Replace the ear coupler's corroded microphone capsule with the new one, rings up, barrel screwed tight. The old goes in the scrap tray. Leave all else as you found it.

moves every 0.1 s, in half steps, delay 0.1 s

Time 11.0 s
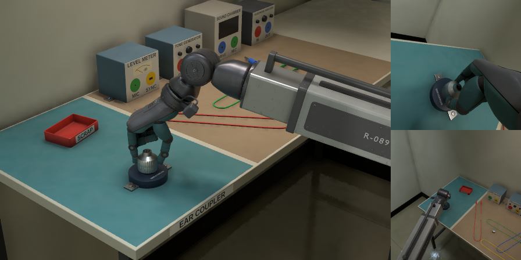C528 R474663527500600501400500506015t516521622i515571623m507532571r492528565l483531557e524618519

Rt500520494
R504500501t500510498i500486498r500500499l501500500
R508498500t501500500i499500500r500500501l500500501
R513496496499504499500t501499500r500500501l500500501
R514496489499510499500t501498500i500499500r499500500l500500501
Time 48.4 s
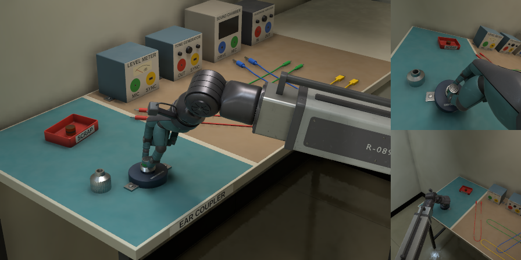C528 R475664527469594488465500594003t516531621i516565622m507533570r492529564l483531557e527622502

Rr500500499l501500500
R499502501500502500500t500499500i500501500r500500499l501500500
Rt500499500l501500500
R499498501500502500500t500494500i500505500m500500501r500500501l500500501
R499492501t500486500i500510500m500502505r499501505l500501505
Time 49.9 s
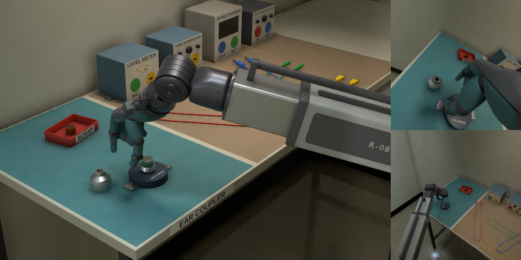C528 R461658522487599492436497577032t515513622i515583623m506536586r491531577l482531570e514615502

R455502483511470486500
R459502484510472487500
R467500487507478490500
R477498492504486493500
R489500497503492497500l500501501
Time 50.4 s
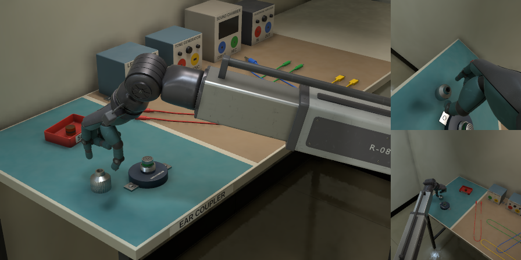C528 R451658518499600500419500559032t515513622i515583623m506536587r491531578l482532570e501613500

R496500501
hold
hold
R500518503
R500538503
R500544503l501500500
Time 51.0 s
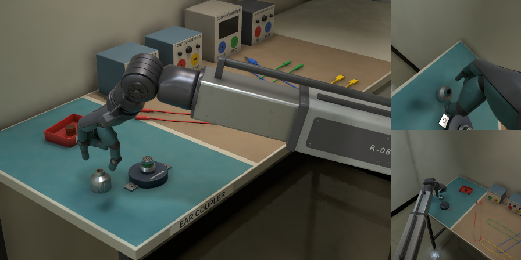C528 R450659517500600501418500557032t515513622i515583623m506536587r491531578l481532571e499614500

R499540501
R500532503
R500526503
R500514503
hold
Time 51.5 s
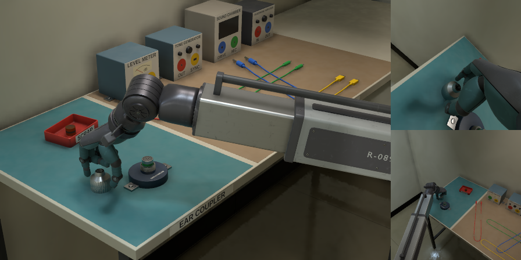C528 R450668518500600501418500558032t515513622i515583623m506536587r491531578l482532570e500622500

hold
hold
Rt500502500i500492500
Rt500506500i500491500
Rt500509500
Rt500509500i500495500
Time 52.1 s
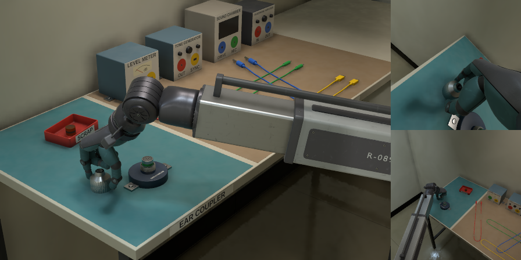C528 R450669518500600501418500558025t515516622i515576623m506536587r491531578l482532570e500622500

Rt500507500
Rt500496500i500502500
Rt500500499i500495500m500500499r500500498l500500499
Rt501507498i501487499m500498496r500499496l501499496
Rt502517496i502479497l502499496
Rm500498496r500499496l502499496
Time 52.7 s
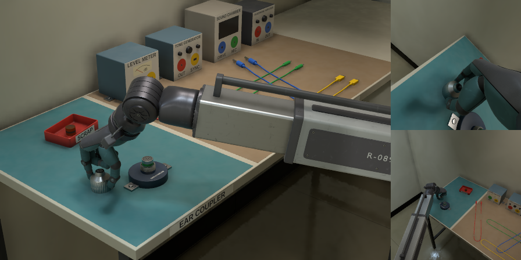C528 R450669518500600501418500558019t515520621i515572623m506536585r492531577l482532569e499622500

R500492500499496499500t501519495i502481496m501498496r500499496l502500496
R500478500500490500500m501499496r500499496l501499496
R500460503500480500500m500499496r500499496l501499496
R504444504500472500500m500499496r500499496l500499496
R513444507500468500500m500499496r500499496
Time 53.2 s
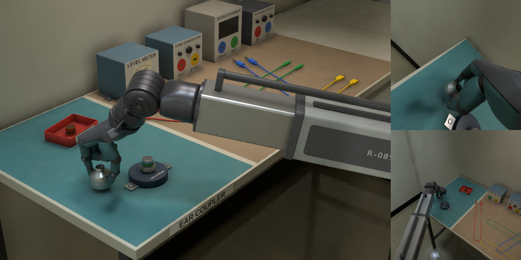C528 R450667517500600501415500553017t515520621i515570623m507533579r492530572l484531563e500619502

R525454511499466501500m500499496r500499496l500500498
R535472518499464501500m500499496r500499496l501501498
R541488518500464500500
R547500521499464499500m500500497r500500496l500501499
R554502523499464499500
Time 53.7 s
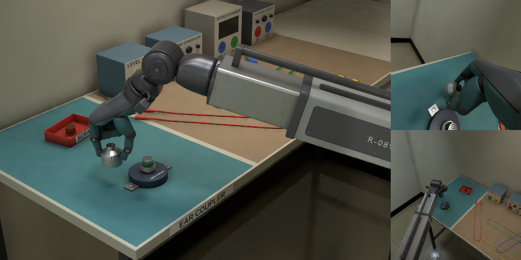C528 R457656520499600501403499522016t515520621i515570623m507532573r492528567l484531558e509611511

R557502525500466500500
R555502524500468500500m500501498r500501498
R547504521499472499500
R534502517499478499500
R518500510499486499500
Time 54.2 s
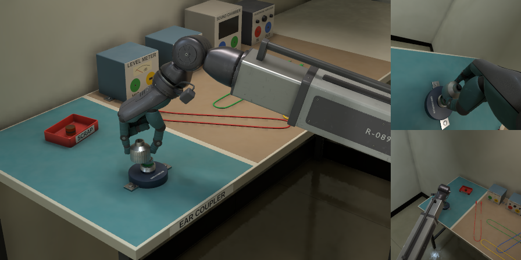C528 R471656526499600500400499492016t515520621i515570623m507533570r492529564l483531557e521612522

R507500504
R501500501
hold
hold
R499502501
R499506501
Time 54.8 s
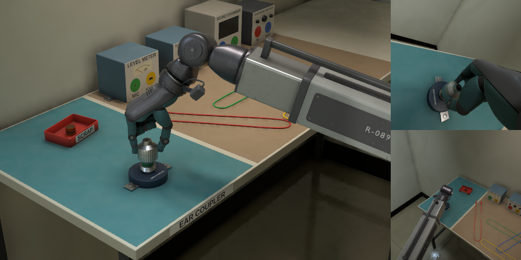C528 R474657527500600499401500486016t515520621i515570623m507533570r492529564l483531557e523612525

R499510501
R499510501
R499512501
R500512500
R500512500
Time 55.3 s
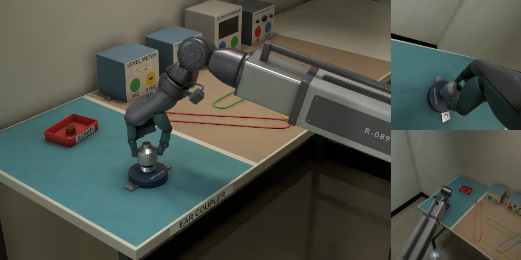C528 R473659527500600499401500486016t515520621i515570623m507533570r492529564l483531557e523614525

R500510503
R500510503
R499510501
R499508501
hold
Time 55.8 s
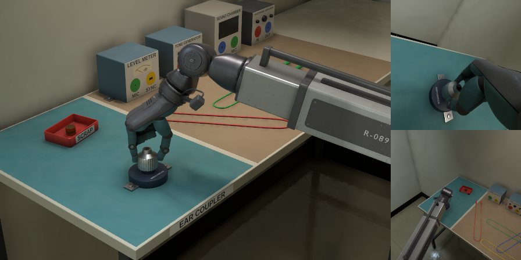C528 R473662527500600499401500486017t515520622i515570623m507533570r492529564l483531557e523617525

hold
R500502503500536500500
R500504503500572500500
R500504503500588500500
R500504503501592499500
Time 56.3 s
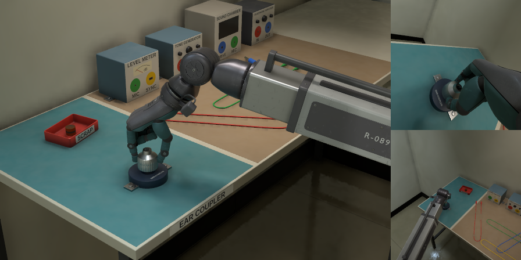C528 R473663527500600499401500510016t514520621i515570623m507533570r492529564l483531557e524617519

R499504504501592499500
R500504503500592500500
R501504504500590500500
R501504504501590499500
R501504504501590499500
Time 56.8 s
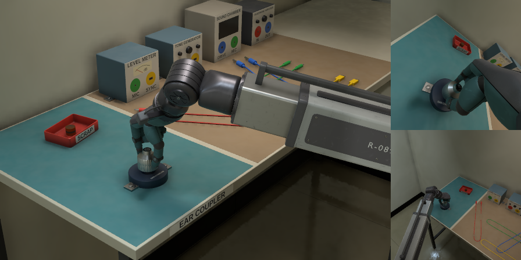C528 R474663528500600499446501584016t515520621i515570623m507533570r492529564l483531557e518617503

R500504503501590499500
R500504503500590497500
R501504501500586497500
R501504501500556497500
R500502503501524499500
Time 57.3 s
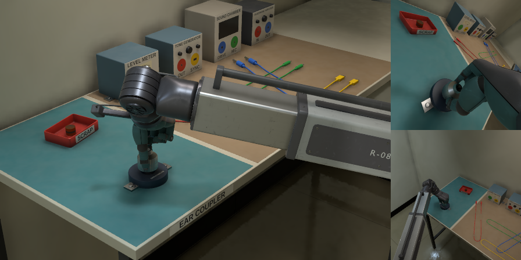C528 R474663528499600500514500599016t514520621i515570623m507533570r492529564l483531557e499617496

hold
hold
R500502497t502514497i502487498
R500500492497498500500t501505499i501495499
R506498486497492500500t500499500i500499500r500499500
R514496483500486500500i499499500r499500500
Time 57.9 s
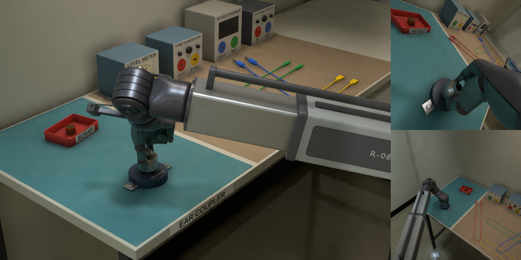C528 R474663527500600500524500597016t515521621i516573623m507533570r492529564l483531557e496616496

R517496480500482500500t499497500i500497500r500500499
R517496477500482500500t499497500i500496500r500501500
R514496477500482500500t500496500i501496500
R511496480500482500500t500496500
R508496483499480499500t500498500i502492500r500500499
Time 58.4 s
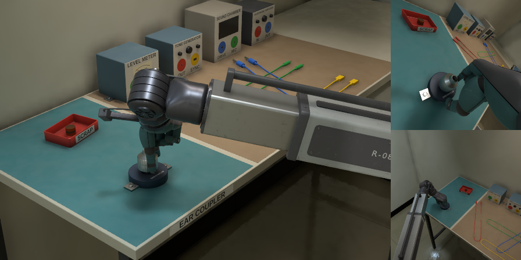C528 R478662523500600500511500599023t514518621i514581623m507533570r492529565l483531557e504616491

R504498484500480500500i502490499
R503500486500480500500i502489499
R500500486500480500500i503489499
R493498487500480500500i503490500
R490498490499480501500
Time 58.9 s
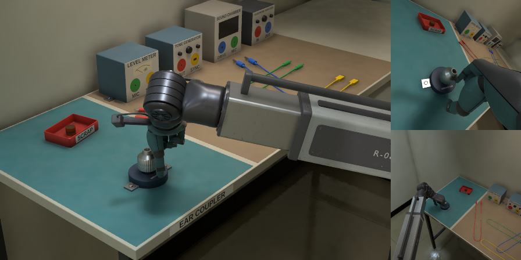C528 R481661519501600500494500600023t514516621i514575622m507533570r492529565l483531557e510616489

R489500492499480501500
R487500493500480500500i501502501
R486500494500480500500i501505501
R486500497500480500500i500507501
R486500500500480500500i500508501
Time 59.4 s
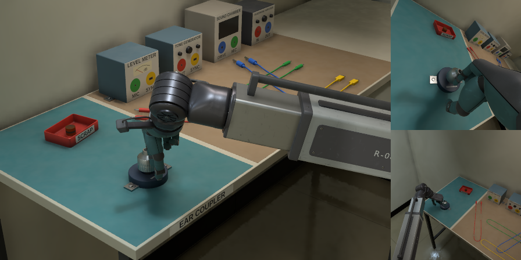C528 R478661516501600500477500597019t514516621i516567622m507533570r492529565l483531557e512616488

R487500501499482501500i500510501
R487500504499482501500i500510500
R487500507500482500500i499511500
R487500510500482500500i499513500
R490500513501482501500i498514500
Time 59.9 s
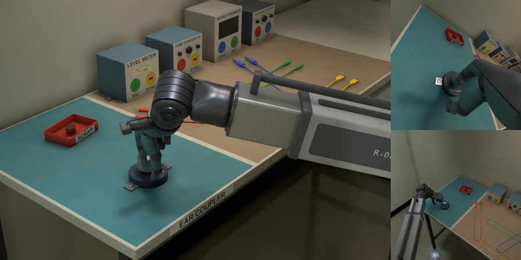C528 R475661515500600500461500592020t514516621i517569622m507533570r492529565l483531557e513616489

R494500514501482501500i498515500
R497500517500482500500i497514500
R500500520500482500500i497513500
R504500521500482500500
R507500521500484500500i496507499
